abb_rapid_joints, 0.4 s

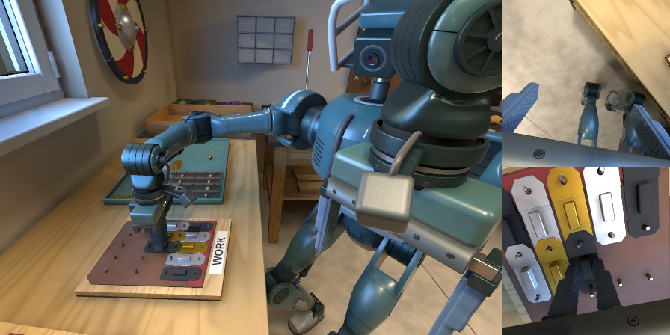R joints 84 31 -79 82 -95 97 -93, 529 -155 40, -1 1 -100, 59 81 0, 19. L joints 143 47 -119 99 -55 97 -135, 415 243 250, 0 0 -100, 0 -100 0, 110. Torso joints 241. Base. Camera 613 307 455, -52 -72 -46, -82 58 2
T_ROB_R: MoveAbsJ [84.3,31.2,-79.2,82.2,-95.3,97.1,-93.4], vmax, fine, tool0;
T_ROB_R: g_MoveTo 18.7;
T_ROB_L: MoveAbsJ [142.7,46.6,-119.1,98.9,-54.8,97.0,-134.7], vmax, fine, tool0;
T_ROB_L: g_MoveTo 110.0;
Set_torso [241.3];
Set_base [0.0,0.0,0.0];

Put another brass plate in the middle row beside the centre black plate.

T_ROB_R: MoveAbsJ [87.6,34.0,-77.3,84.7,-92.7,101.4,-88.4], vmax, fine, tool0;
Set_base [-0.1,-0.1,0.0];
